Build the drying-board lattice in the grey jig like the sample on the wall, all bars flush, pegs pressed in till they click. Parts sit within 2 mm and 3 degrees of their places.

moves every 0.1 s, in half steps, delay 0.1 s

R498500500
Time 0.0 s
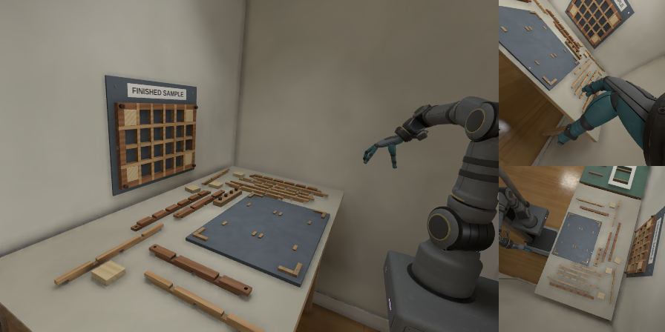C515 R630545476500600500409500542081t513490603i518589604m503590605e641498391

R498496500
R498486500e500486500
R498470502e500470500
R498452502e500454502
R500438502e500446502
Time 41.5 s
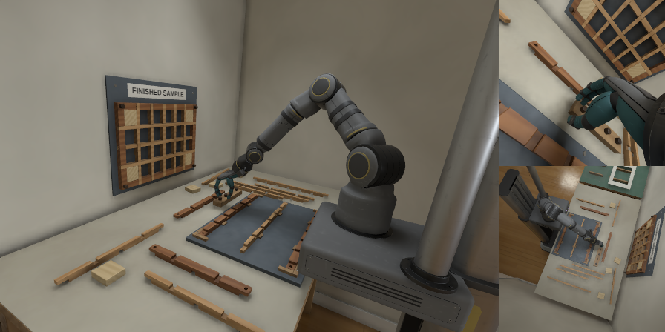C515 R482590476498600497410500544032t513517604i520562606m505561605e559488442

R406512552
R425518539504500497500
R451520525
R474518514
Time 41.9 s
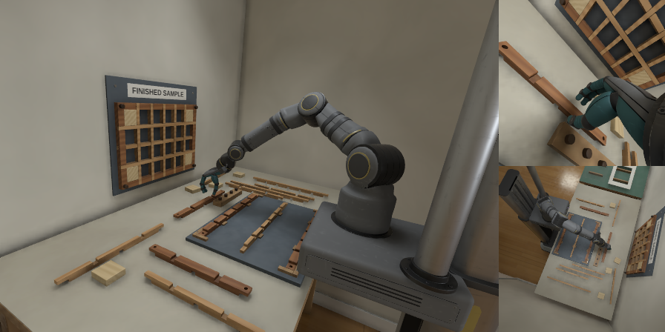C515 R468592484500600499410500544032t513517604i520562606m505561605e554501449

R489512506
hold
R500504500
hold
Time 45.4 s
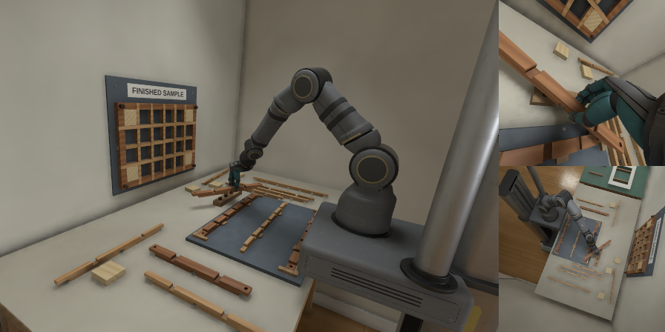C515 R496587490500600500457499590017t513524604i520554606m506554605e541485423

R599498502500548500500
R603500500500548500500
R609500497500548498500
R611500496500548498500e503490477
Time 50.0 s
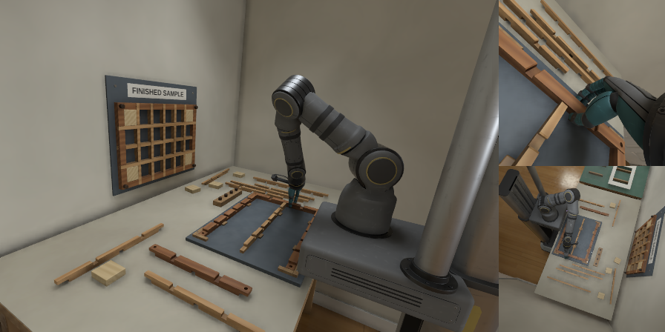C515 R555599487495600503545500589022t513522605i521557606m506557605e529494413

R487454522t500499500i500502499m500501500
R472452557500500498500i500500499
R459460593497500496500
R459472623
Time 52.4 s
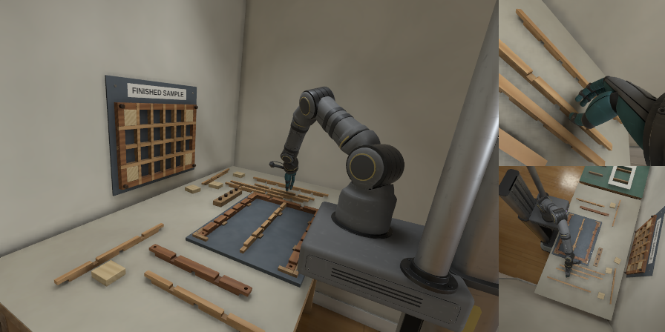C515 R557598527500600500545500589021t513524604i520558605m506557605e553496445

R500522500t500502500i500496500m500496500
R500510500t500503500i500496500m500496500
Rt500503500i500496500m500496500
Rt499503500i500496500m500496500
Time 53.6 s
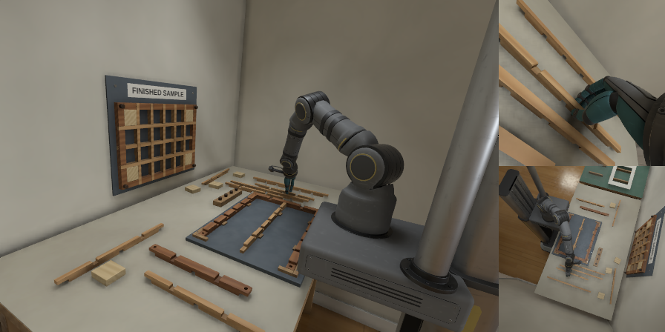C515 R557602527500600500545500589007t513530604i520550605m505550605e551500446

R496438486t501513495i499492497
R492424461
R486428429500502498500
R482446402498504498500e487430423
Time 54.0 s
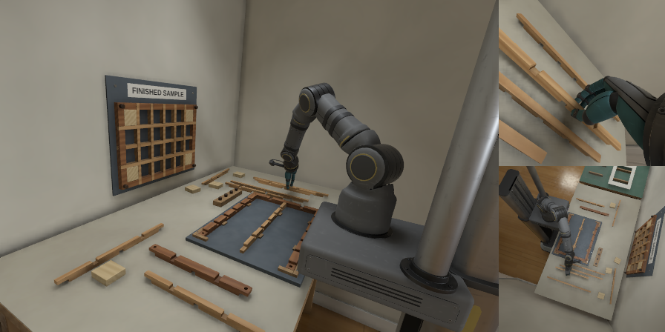C515 R557592524500600501545500589007t513530604i520550605m505550605e552493443

R479470382e478442414
R478486372498506500500e473452411
R477496368e471462407
R477500366500506500500e475468407
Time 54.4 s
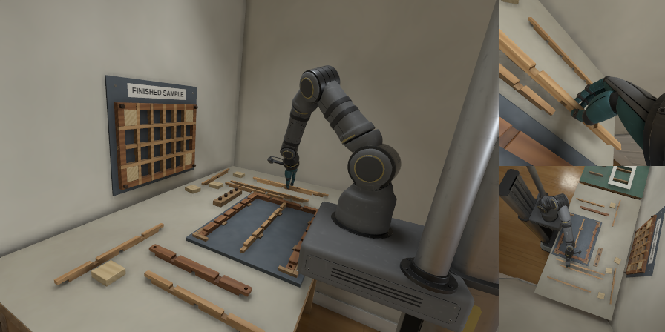C515 R553587506500600500547500588007t513530604i520549605m505550605e549483430

R477504366498506498500
R477508368498506498500
R479512378498506498500
R483518397
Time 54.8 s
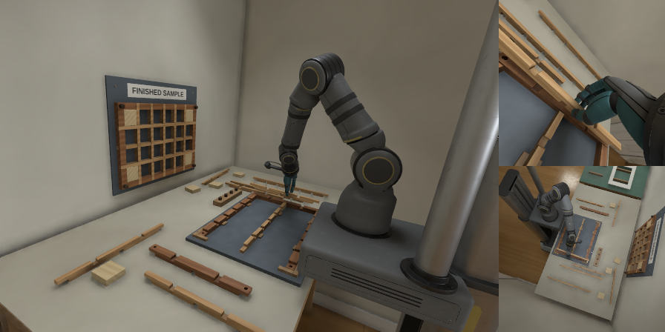C515 R549587484500600500550500587007t513530604i520549605m505550605e545478415

R490520427
R494522456500502500500
R497518480
hold
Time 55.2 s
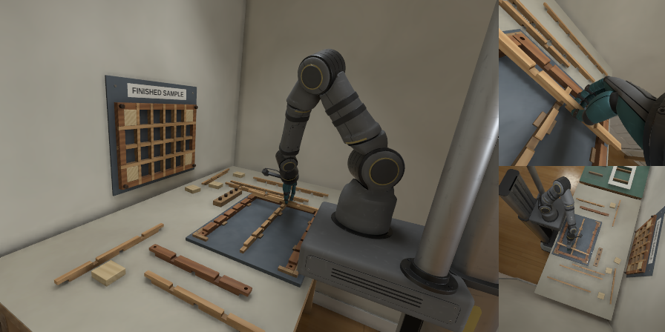C515 R547591472500600500551500586007t513530604i520549605m505550605e542478406

hold
hold
R500500500
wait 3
R498498502501502494500
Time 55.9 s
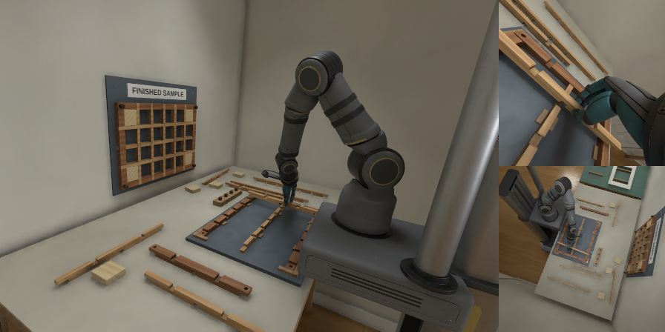C515 R547592472500600500551500586007t513530604i520549605m505550605e541479405

R498498502505504489500
R496508503502502488500
R496520501500502488500
R498524502497500490500
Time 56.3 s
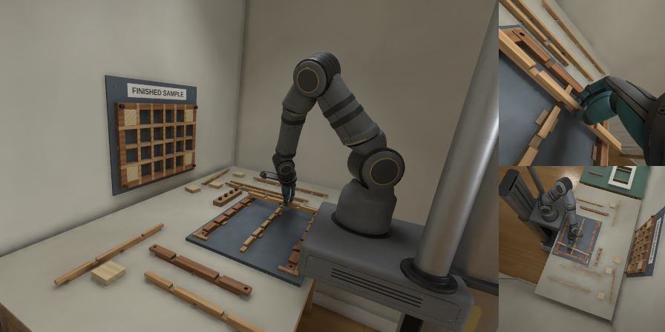C515 R547592472505600501552496585007t513530604i520549605m505550605e540480405

R498520502497498494500
R500512500497488496500
R500506500498478498500
R500502500500470500500
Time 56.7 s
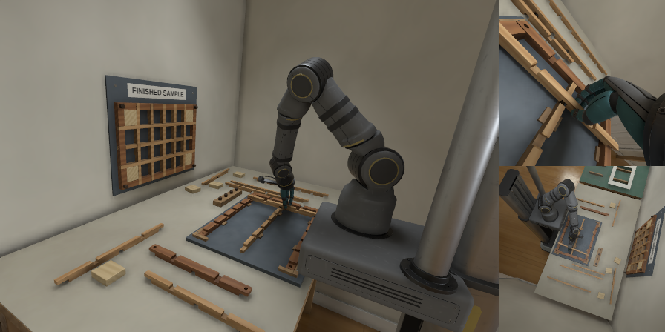C515 R547595472509600500550495587007t513530604i520549605m505550605e537483406

R500502500500470500500
R500506500500484502500
R502510500503500504500
R502512502503510508500
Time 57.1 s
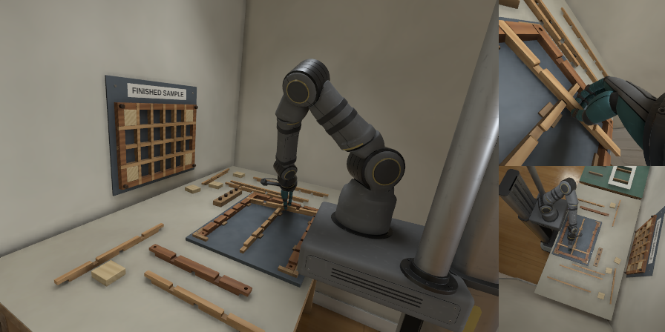C515 R547596472509600501538496593007t514530604i520550605m505549605e533486401

R502512502505514509500
R500512500503512510500
R500512500503510510500
hold
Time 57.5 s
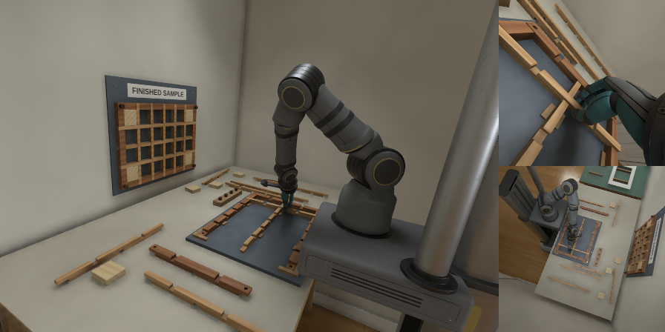C515 R547598472504600503544495590007t513530604i520550605m505550605e531489400

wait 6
R500502502t500507498i499496499m500496498
Rt499500500i500499500m500499500
Rt500499500i500501500m500501500
Rt500499500i500502500m500502500
R500498500t500499500i500503500m500503500
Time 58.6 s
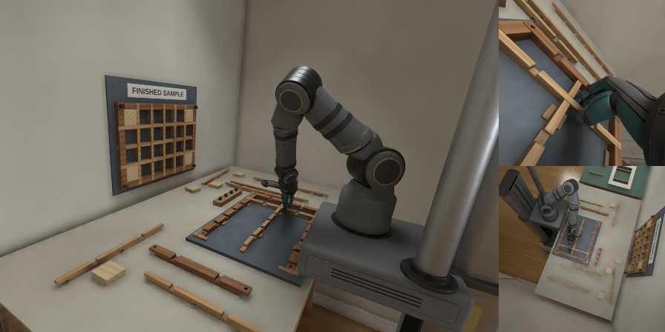C515 R547599472502600504546496589010t513528604i520550605m505550605e529490399

R500492500t500498500i500503500m500503500
R497474505
R488458514t500497500i500502500m500502500
R467454539t500496500i500503500m500503500
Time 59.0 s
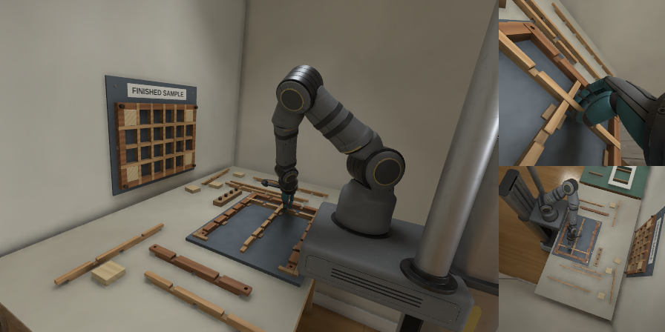C515 R547598472502600504546496589015t512526604i520553605m505554605e530489400

R445460566
R428472589498498500500t500497500i500502500
R421480598
R422488602m500501500
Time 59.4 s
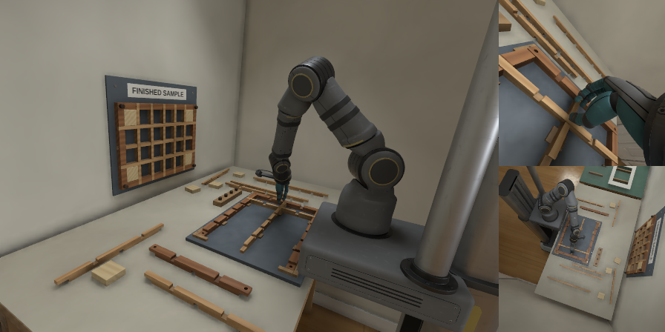C515 R540591480502600504546496589021t512523604i520556605m506556605e538483408

R424494606498500502500
R431498609498500502500e504542586
R437500614496500503500e506548588
R448502618496498503500
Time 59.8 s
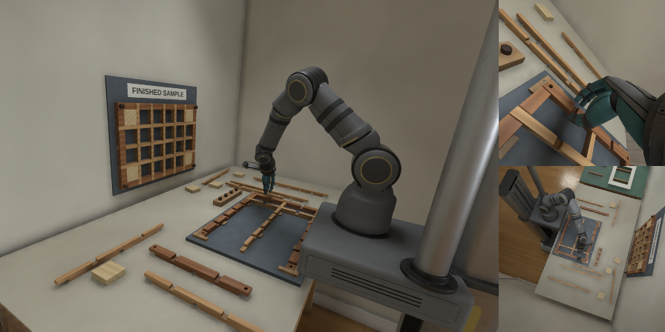C515 R527590497502600502545497589022t512522604i520557605m506557605e538487421

R460506619
R477512606498498502500
R492518586498500502500
R500520555
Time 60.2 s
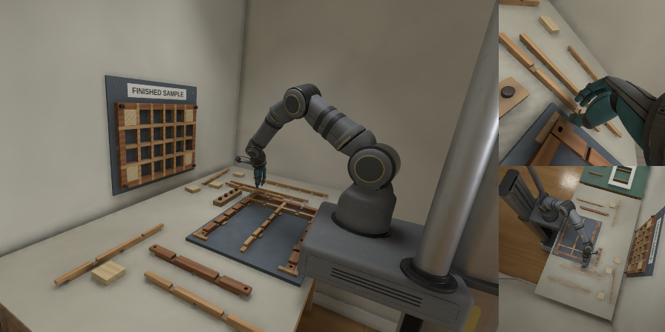C515 R520591516501600500545499589023t512522604i520557605m506557605e540497435

R502520528
R502514512
R501508504
hold
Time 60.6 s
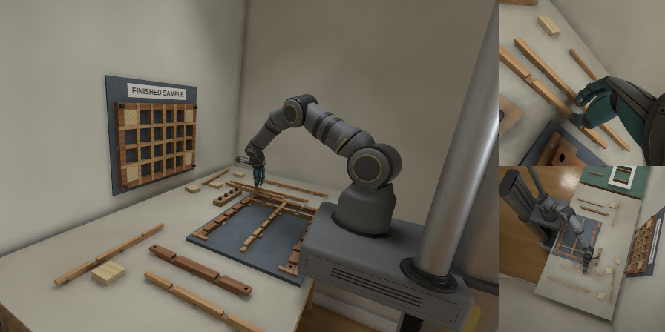C515 R520594523501600499545500589023t512522604i520557605m506557605e540503440

hold
hold
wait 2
R500520500500498502500t501502500i499500500m500499500
R500538500t501506499i499498500m500497500
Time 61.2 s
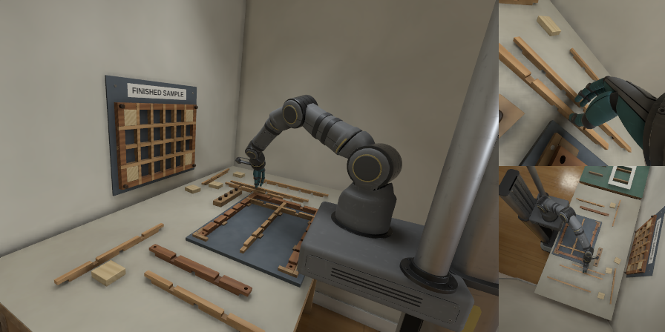C515 R520594523501600500545500589023t512522604i520557605m506557605e540503441

R500544500t500504500i500496500m500496500
R500536500t500503500m500496500
R500522500t500502501i500496500m500496500
R500512500i500496500m500496500
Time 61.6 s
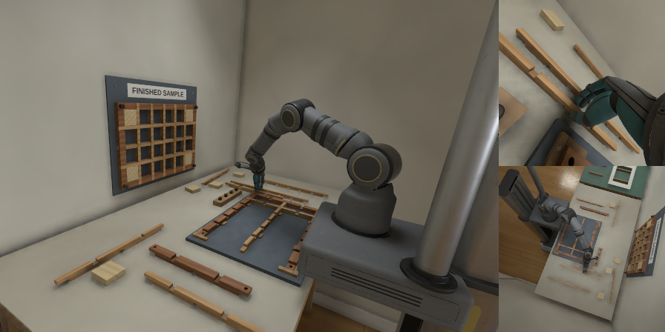C515 R520600523500600500544500590015t513526604i520553605m506554605e539507442

Rt500503500i500496500m500496500
Rt500505500i500496500m500495500
Rt500501500i500501500m500499500
Rt500507498i499498499m500498499
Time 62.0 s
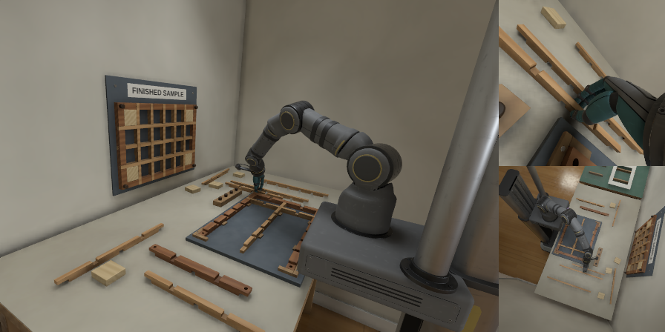C515 R520602523500600500544500590009t513528605i520550605m506549606e539508442

Rt501513495i499495498m499495497
Rt502516493i499492497m499493496
Rt502515494
Ri498492497m500492496
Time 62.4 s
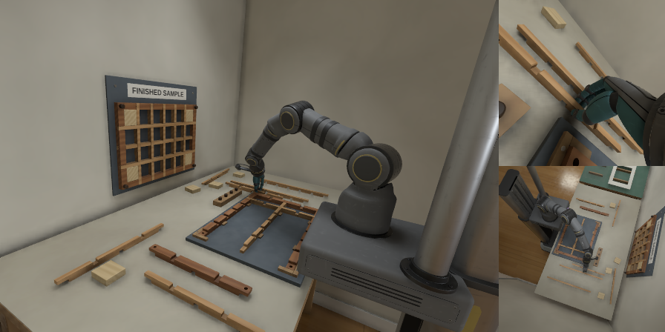C515 R520602523500600500544500590007t513530604i520550605m505549605e539508442

R500484500
R500460500
R504434485500502500500
R512420458500504500500
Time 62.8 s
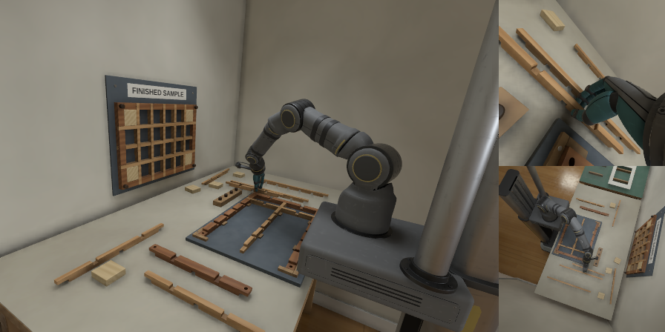C515 R520598523500600500544500590007t513530604i519550605m506549605e539506441

R522428424500506500500
R532448395500508500500
R537472376500508500500e507420418
R540488367500510498500e508430416
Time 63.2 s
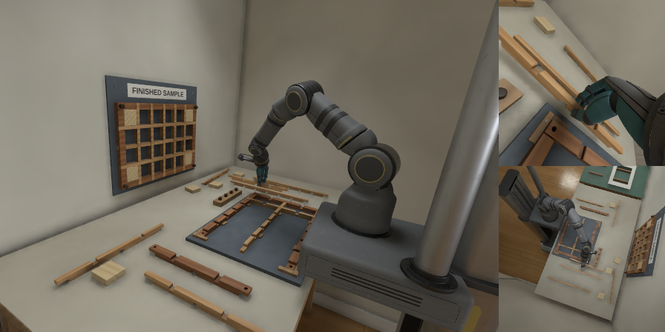C515 R524588511499600500547500588007t513530604i519550605m506549605e540493433

R541496365500510498500
R541498363
R538500371498506498500
R535500388
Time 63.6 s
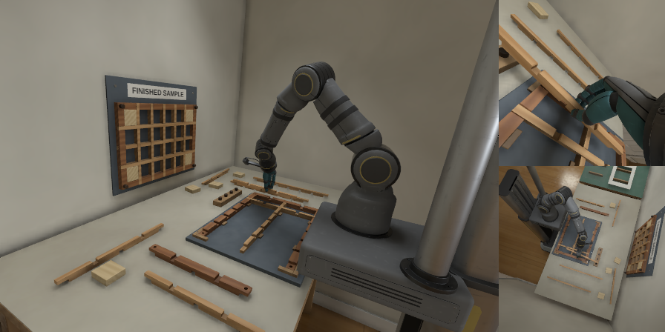C515 R530587489499600501551499586007t513530604i519550605m506549605e542483419

R525502418
R516502453
Rt500514495
hold
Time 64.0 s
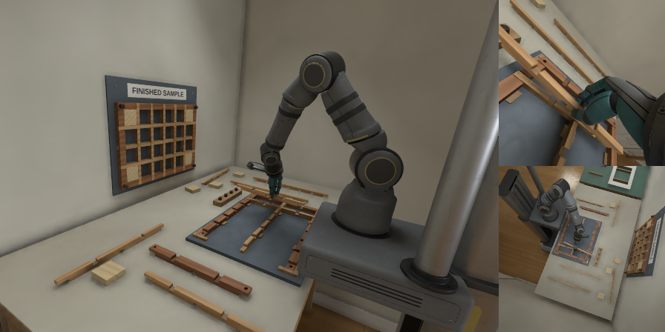C515 R534587476500600500552500586007t513530604i519550605m506549605e544478410

hold
hold
B498504500
B494515500
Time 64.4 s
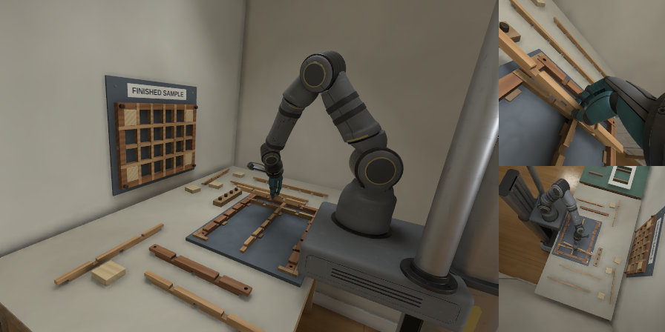C515 R534587476500600500552500586007t513530604i519549605m506549605e544478410

B487529500
B481541500
R499496494 B478548500
B478548500
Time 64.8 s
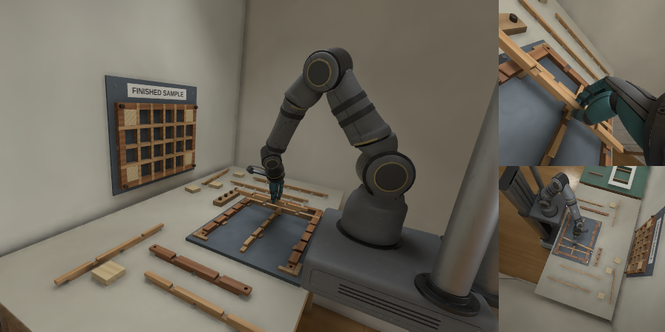C515 R534587462500600500552500586007t513530604i519549605m506549605e544478399

B481542499
B486532499
B492517500
R501502504500500500500
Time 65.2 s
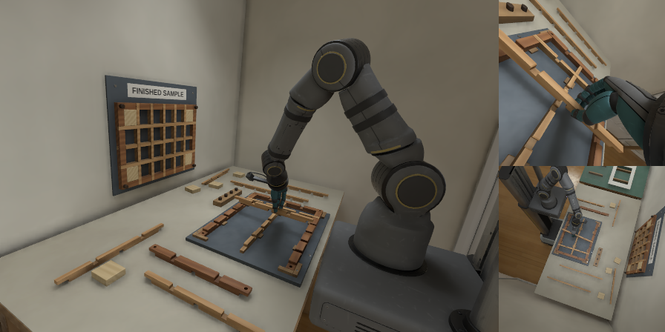C515 R533587444500600500552500585007t513530604i519549605m506549605e544477379

R501502506
hold
hold
hold
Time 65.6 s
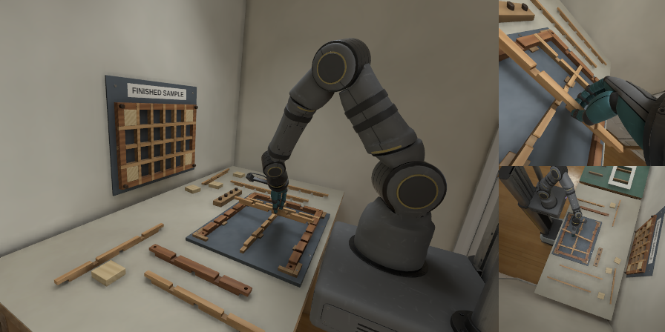C515 R533587444500600500552500585007t513530604i519549605m506549605e544478378

hold
R498516502
R498530502
R498530502500498500500
hold
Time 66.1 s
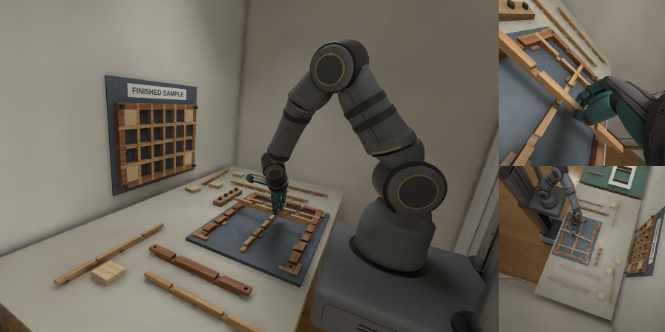C515 R533589444500600500552500585007t513530604i519549605m506549605e542479378

R500508500
hold
hold
hold
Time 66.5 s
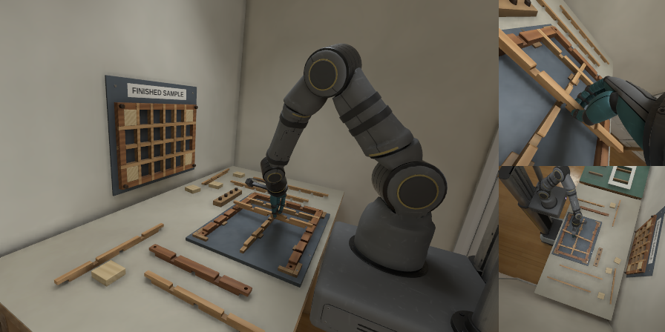C515 R533591444500600500551500586007t513530604i519549605m506549605e540480378

hold
R500512502499500494500
R498522502501498490500
R498526502501498490500
R498520502501494492500
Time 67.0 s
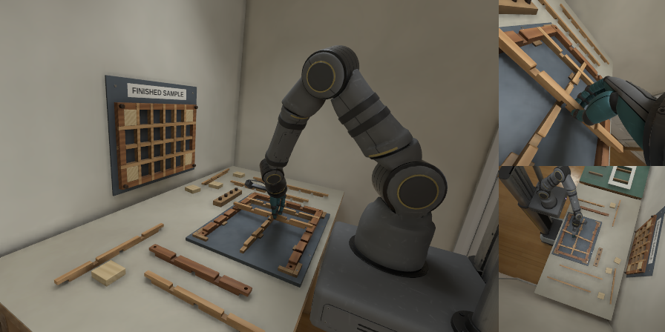C515 R533593444502600500551499586007t513530604i519549605m506549605e539482379

R498512502499488496500
R500506502500478498500
R500502500500470500500
R500502500500470502500
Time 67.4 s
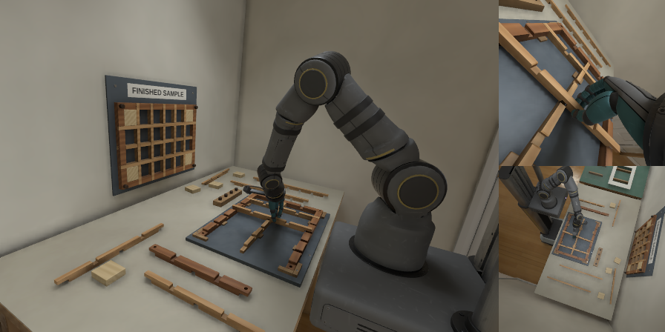C515 R533595444506600501546497589007t512530604i519549605m506549605e536484378

R502506498500484502500
R502510500501500504500
R502512500503510506500
R502512502503514510500
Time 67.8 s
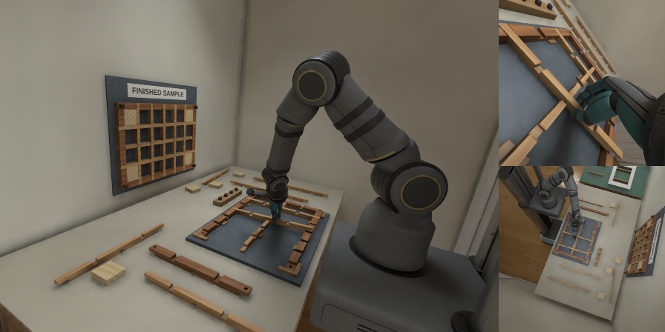C515 R533596444505600502536497593007t513529604i519550605m506548604e535485376

R500512502505512509500
R502512500503510510500
hold
hold
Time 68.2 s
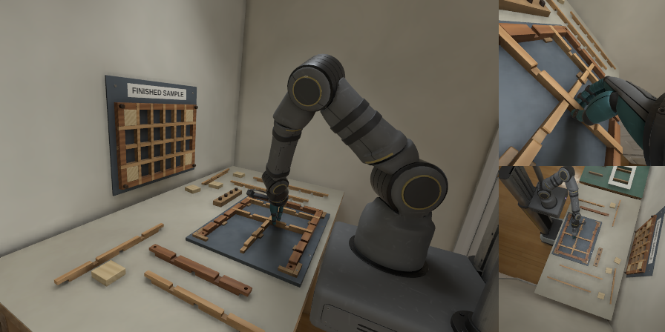C515 R533598444500600504542497591007t513529604i519549605m506549604e532487374

R500502502
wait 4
R500502500t501507498i500497499m499496499
R500504500t501500500i500500501m500499500
Rt500499500i500501500m500501500
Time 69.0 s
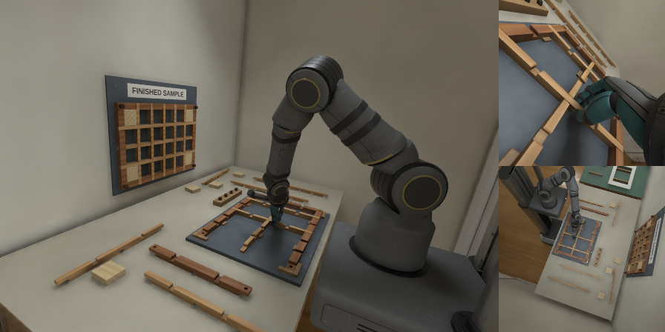C515 R533599444499600504543497590008t513529604i519549605m506549605e532488374

R500502500t500499500i500502500m500502500
R498496500t500498499i500502499m500502499
R498490500t500497500i500503500m500503500
R495470495
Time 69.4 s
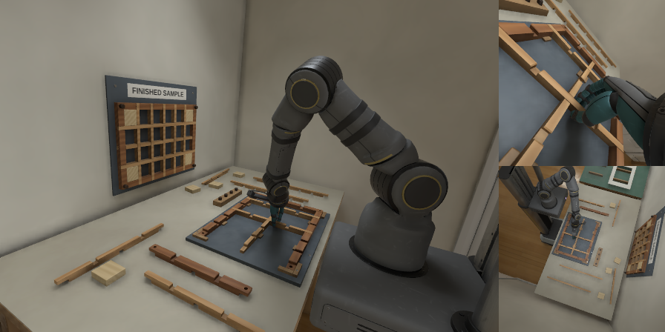C515 R533599444499600504543497590012t513527604i519552605m506551604e531488374

R486452484t500497500i500503500m500504500
R463448453t500492500i500508500m500509500
R438456422t500491500i500509500m500509500
R421474396498500498500e529470466
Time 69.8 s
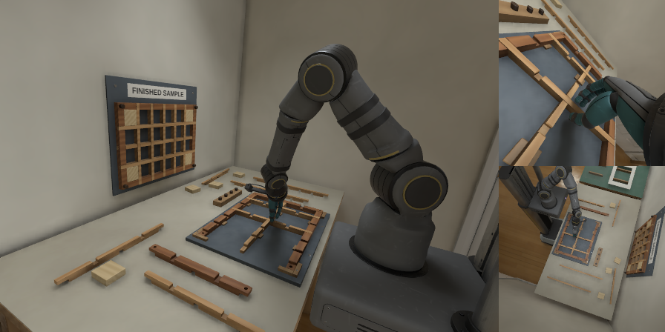C515 R530592440498600504543497590024t513521604i519558605m506558605e537482373

R409486386
R407494384496502499500i501501500
R408498382
R408500382
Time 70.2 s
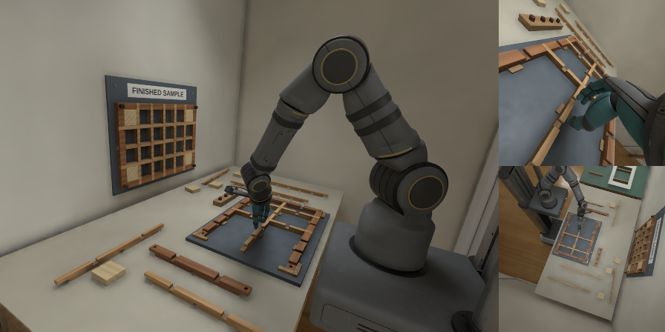C515 R516590422499600503544498590034t513516604i520563605m506563605e540479367

R408500382496500499500
R408500382
R408502382
R409504384496502501500
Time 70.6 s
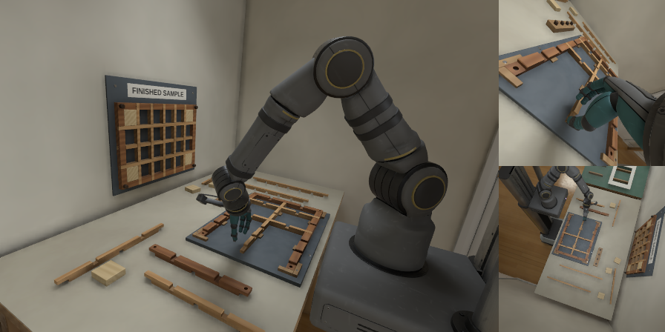C515 R501590403500600502544498590034t513516604i520563605m506563605e538481360

R409508386496502501500
R421512400
R438516420
R460520449
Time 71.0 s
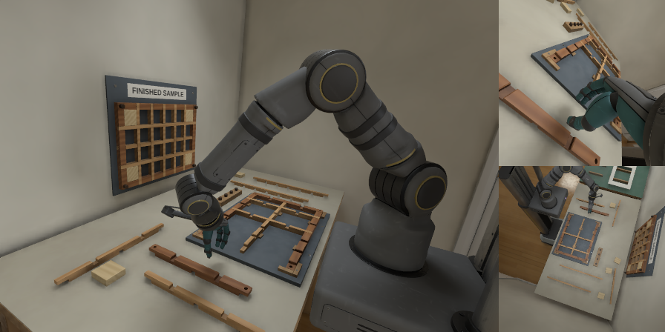C515 R487591385500600501545499589034t513516604i520563605m506563605e532487355

R478520473498500500500
hold
hold
hold
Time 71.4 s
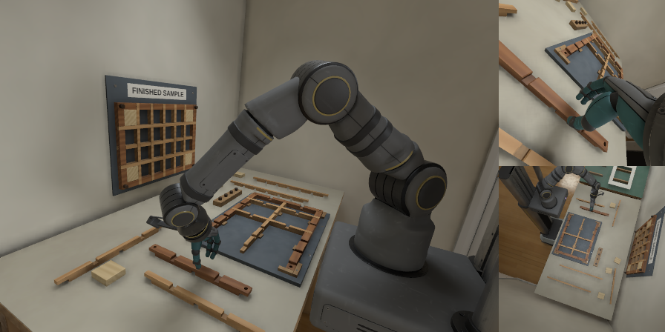C515 R483594380500600500545500589034t513516604i520563605m506563605e529492352

R500500502
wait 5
R501498504
hold
hold
R501520504t500502500
R501538504t501507500i499497500m499498500
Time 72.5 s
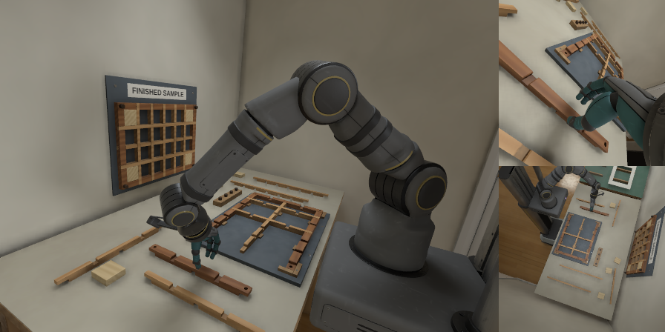C515 R483594380500600500545500589034t513516604i520563605m506563605e529492352

R501546504t500504500i500496500m499496500
R500536502t500504500i500496500
R500522502t500503500i500496500m500496500
Ri500496500m500496500
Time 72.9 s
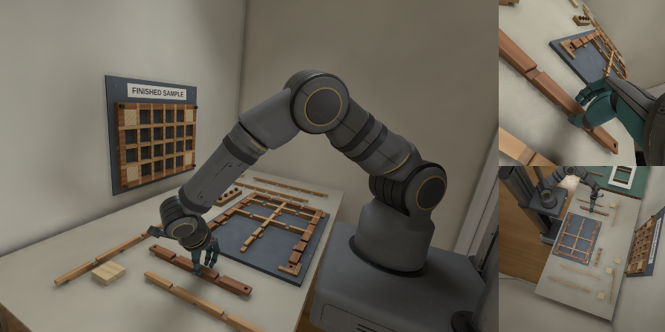C515 R483600380500600500545500589025t513521604i520559605m505559605e527496352

R500504502t500503500i500496500m500496500
Rt500503500i500496500m500496500
Rt500498500i500500501m500496500
Rt500504499i499498499m500499499
Rt501511497i499496498m500497498
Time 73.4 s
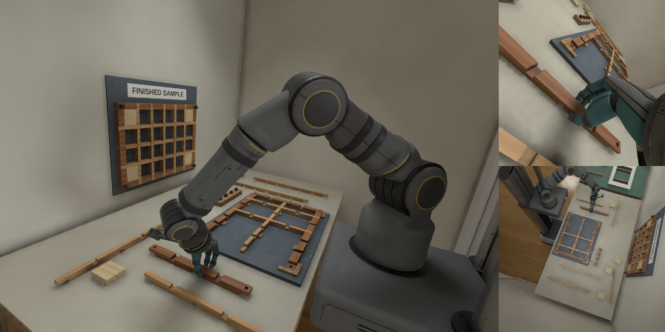C515 R483601380500600500545500589020t513522604i520555606m505555605e526497352

Rt501517495i499493497m500495497
Rt501515496i499494498
Ri499493498m500494498
R500484502
R500460502
R514436510
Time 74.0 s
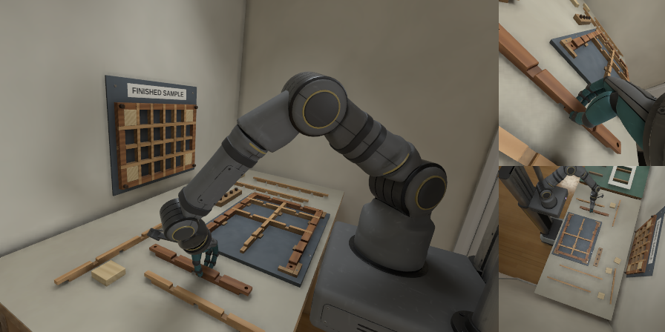C515 R483601380500600500545500589017t513525604i519555605m505555604e526496352

R536422525
R563428546e556426526
R588448562
R603472574
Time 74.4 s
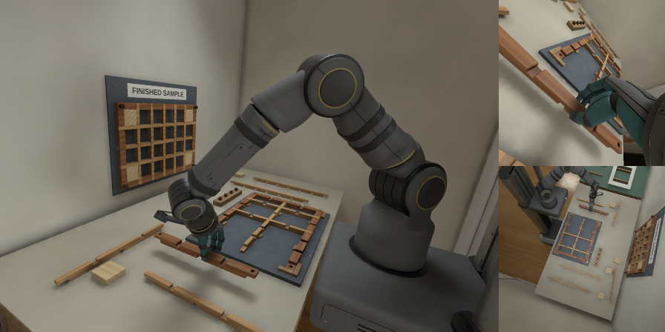C515 R487590383499600500545500589017t513525604i519555605m505555604e533487354

R610492579500504498500
R603506574500506498500
R588514564
R563520546500506500500
